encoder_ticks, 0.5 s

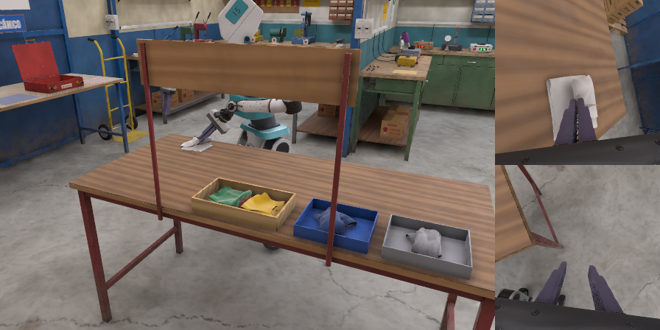R joints -50 122 42 113 98 -60 46, 468 -297 895, 21 6 -98, 2 -100 -6, 44. L joints 55 72 -74 129 58 -40 97, 455 165 852, 50 -49 -71, 34 -64 69, 3. Torso joints 312. Base. Camera 1278 1944 1523, -49 -78 -39, -85 53 0
1484,3441,2521,3330,3163,1364,2569,44,2679,2868,1207,3519,2703,1591,3147,3,312,0,0,2048

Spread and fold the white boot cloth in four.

1484,3441,2521,3330,3163,1364,2570,44,2640,2893,1191,3510,2679,1645,3133,0,312,0,0,2048
